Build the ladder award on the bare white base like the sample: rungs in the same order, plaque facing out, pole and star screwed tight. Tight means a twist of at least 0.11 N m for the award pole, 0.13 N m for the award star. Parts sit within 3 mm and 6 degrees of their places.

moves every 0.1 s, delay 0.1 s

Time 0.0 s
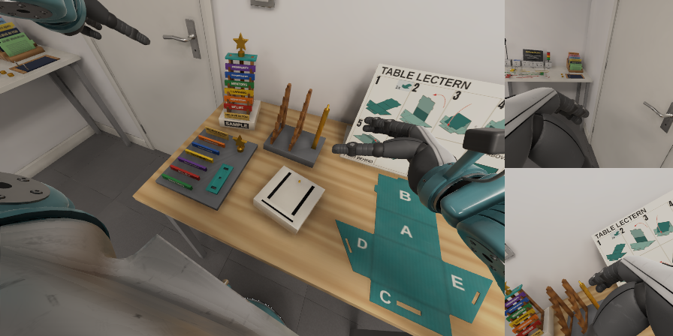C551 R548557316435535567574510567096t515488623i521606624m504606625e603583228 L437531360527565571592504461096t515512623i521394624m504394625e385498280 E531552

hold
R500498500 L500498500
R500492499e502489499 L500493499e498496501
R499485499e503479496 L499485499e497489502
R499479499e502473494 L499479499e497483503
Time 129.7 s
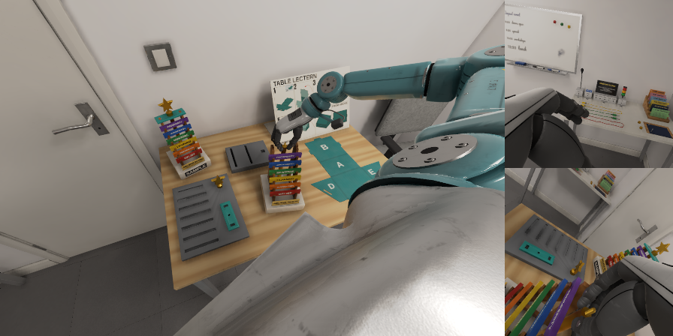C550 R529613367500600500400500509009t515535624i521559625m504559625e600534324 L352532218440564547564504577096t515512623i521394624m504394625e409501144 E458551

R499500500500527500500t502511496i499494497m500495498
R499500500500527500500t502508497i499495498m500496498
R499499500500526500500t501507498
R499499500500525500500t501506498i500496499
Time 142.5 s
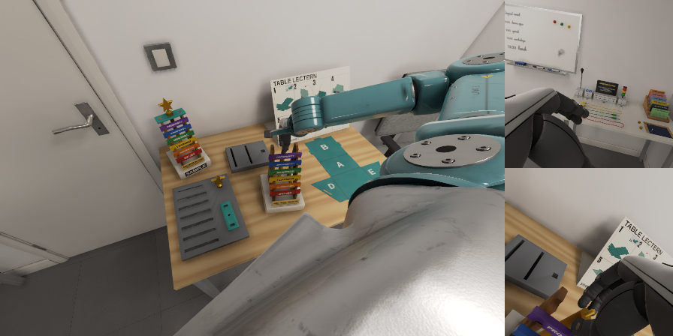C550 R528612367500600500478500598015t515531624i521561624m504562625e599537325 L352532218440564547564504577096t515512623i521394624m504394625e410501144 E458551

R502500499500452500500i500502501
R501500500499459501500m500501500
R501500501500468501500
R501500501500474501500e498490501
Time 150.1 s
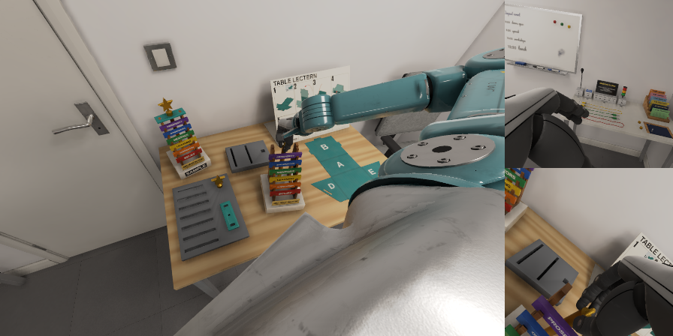C550 R528612368499600500497500600008t514535624i522557625m504559625e597540328 L352532218440565547564504577096t515512623i521394624m504394625e410500144 E458551

R500499502500556500500e461529527
R500499502500556499500
R501499502500555499500
R501499501499548499500
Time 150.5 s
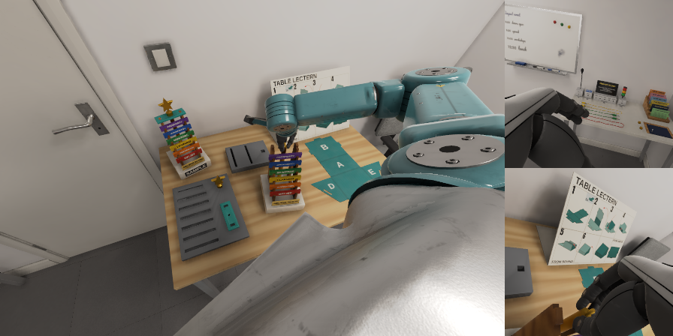C550 R528613368499600501570500571008t514535624i522557625m504559625e581551338 L352532218440565547564504577096t515512623i521394624m504394625e410500144 E458551

R501499501499539499500e473509511
R501499500500524499500t504513496m500495498
R500499500500510499500
hold
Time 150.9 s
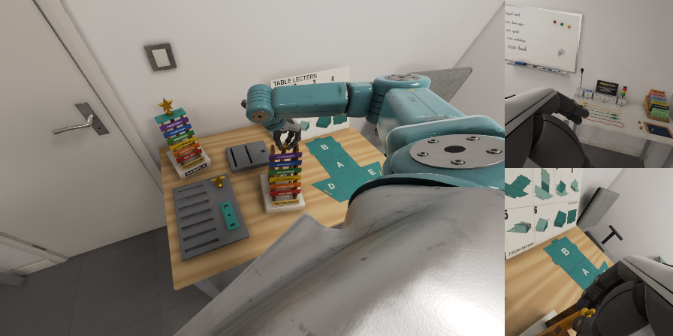C550 R528613368500600501592500540007t515535624i522557625m504558625e574554341 L352532218440565547564504577096t515512623i521394624m504394625e410500144 E458551

hold
Rt502511497i499494498
R500499500500498501500t501505499i499497499m500498499
R500499500500487501500t500499500i500501500m500501500
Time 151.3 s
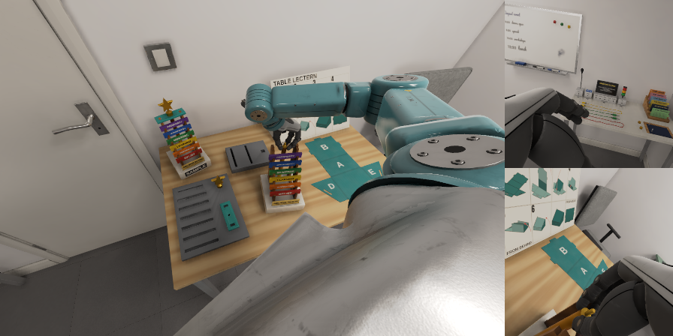C550 R528612368500600500591500541008t515535624i522557625m503558625e574554341 L352532218440565547564504577096t515512623i521394624m504394625e410500144 E458551

R500499499500472500500
R500500499500459500500t500498500i500502500m500502500
R500500499500450500500t500498500i500502500m500503500
R500500498500446500500
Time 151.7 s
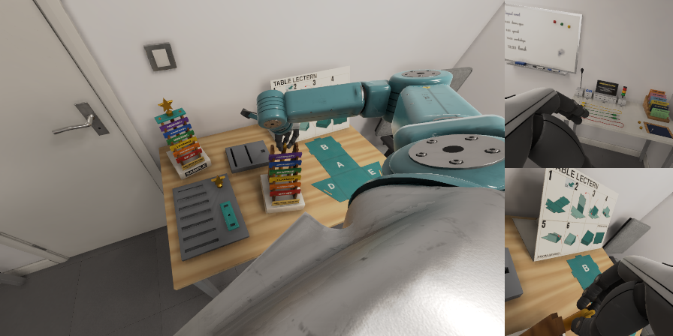C550 R528612368499600500556500583013t515532624i522559625m503561625e585549336 L352532218440565547564504577096t515512623i521394624m504394625e410500144 E458551

R500500498500445500500m500501500
R501501498500444500500i500501500
R501500498500445500500i500502500m500501500
R501500498500449500500i500502500
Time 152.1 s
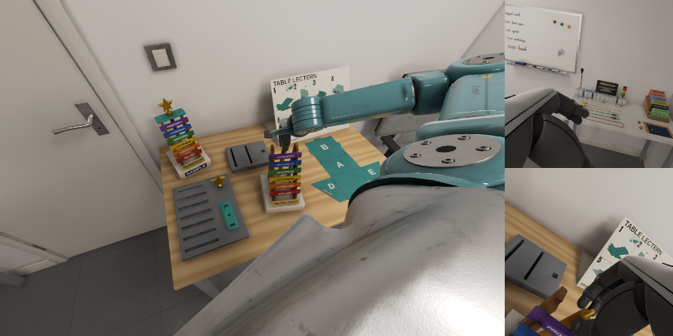C550 R528612368501600500478500598015t515531624i522561625m503562625e599537325 L352532218440564547564504577096t515512623i521394624m504394625e410500144 E458551

R501501499499452501500t500499500i500502500m501501500
R501500500499459501500
R501499501500468501500
R501499501500474501500e499490500
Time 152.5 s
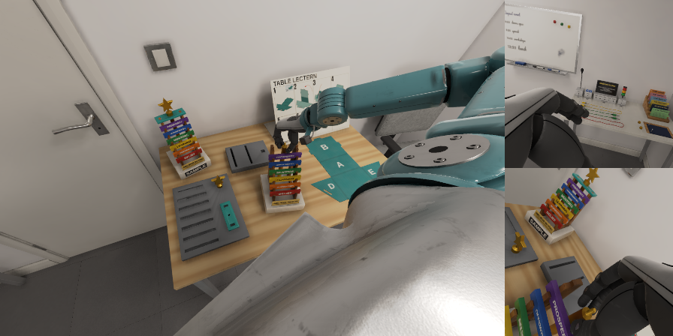C550 R528612367500600500427500568017t515531624i522563625m504563625e603531321 L352532218440564547564504577096t515512623i521394624m504394625e410500144 E458551

R501500501500476500500
R501501501500476500500
R500500500500474500500
R500500500500473500500
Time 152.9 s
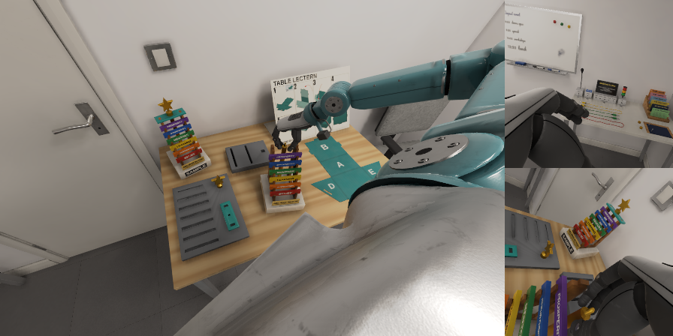C550 R529612367500600500407500538017t515530624i522563625m504563625e602530322 L352532218440565547564504577096t515512623i521394624m504394625e410500144 E458551

R500500500500473500500
R500500499500472500500
R500500499500470501500
R500499500500470501500t500503500i499499500m500498500
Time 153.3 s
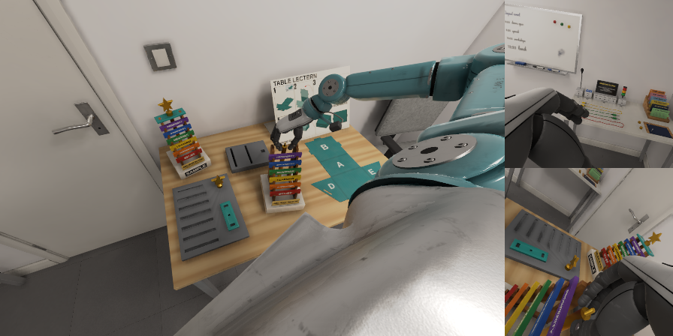C550 R529612367500600500400500497017t515530624i522563625m504563625e599536325 L352532218440565547564504577096t515512623i521394624m504394625e410500144 E458551

R500500500500481500500t500505500i499497500m500496500
R500500500500495500500
R500500500500512499500t500501500i500496500m500497500
R500501500500525499500t500503499i500499500m500501500
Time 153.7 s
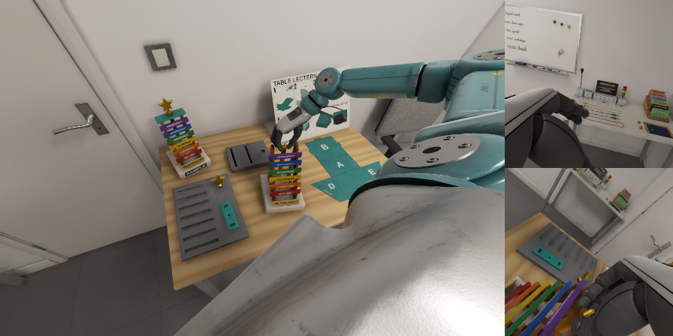C550 R529612367500600500401500488011t515533624i521560625m504560625e598537326 L352532218440565547564504577096t515512623i521394624m504394625e410500144 E458551

R500501499501530500500t501508497i500497499m500499499
R500500500501529500500t502514495i500494497m500497498
R499500500500527500500t502512496m500496498
R499500500500526500500i499493498m500495499
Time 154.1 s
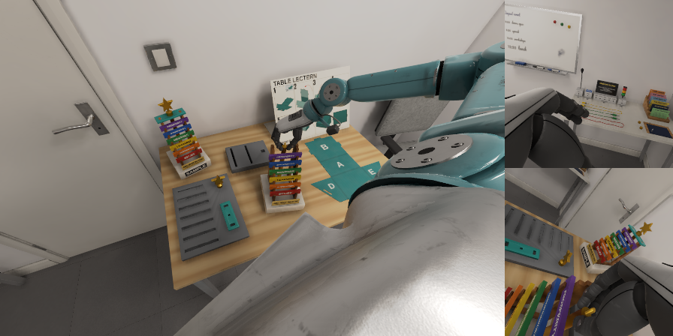C550 R529612367501600500404500529008t515536623i521559624m504560624e602531323 L352532218440565547564504577096t515512623i521394624m504394625e410500144 E458551

R499499500500526501500m500495499
R499499500500525501500
R499500500500524500500t502511497
R499500501500524500500e503507498
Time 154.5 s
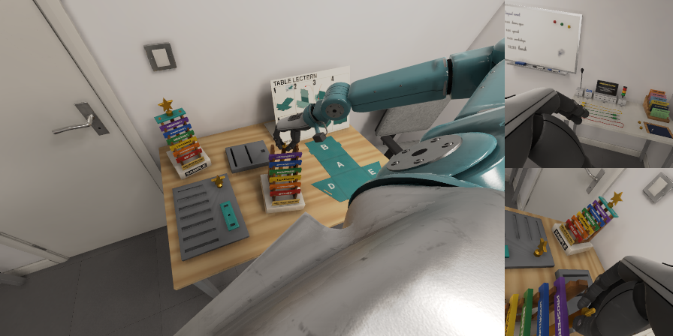C550 R529612367500600500421500561008t515536623i521559625m504559625e602528321 L352532218440565547564504577096t515512623i521394624m504394625e410500144 E458551

R499500501500528500500
R499500501500536500500e499515504
R499500501500544501500
R499499502500550501500
